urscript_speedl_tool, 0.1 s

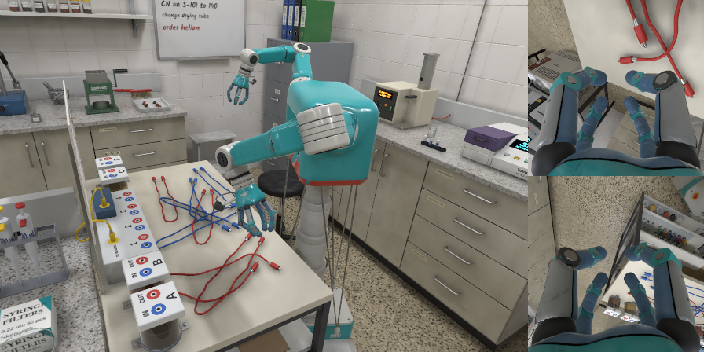R -122 404 1641, -29 96 -3, 9 0 -100, 34, tips 0 -24 124, 24 0 123, 0 24 123, -24 0 123. L 15 533 758, 40 85 -34, -87 47 16, 33, tips 0 24 123, 23 0 123, 0 -23 123, -23 0 123. Base. Camera 649, 2 44 90, 100 -4 0

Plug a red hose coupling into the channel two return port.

speedl(in_tool([0.000, 0.000, 0.000, 0.00, 0.00, 0.00]), a=5) # right
rq_move(186) # right
set_thumb([0.000, 0.000, 0.000]) # right
set_index([0.000, 0.000, 0.000]) # right
set_middle([0.000, 0.000, 0.000]) # right
set_ring([0.000, 0.000, 0.000]) # right
speedl(in_tool([-0.031, -0.019, 0.039, 0.31, 0.16, -0.81]), a=5) # left
rq_move(187) # left
set_thumb([0.000, 0.000, 0.000]) # left
set_index([0.000, 0.000, 0.000]) # left
set_middle([0.000, 0.000, 0.000]) # left
set_ring([0.000, 0.000, 0.000]) # left
set_base([0.000, 0.000, 0.00])
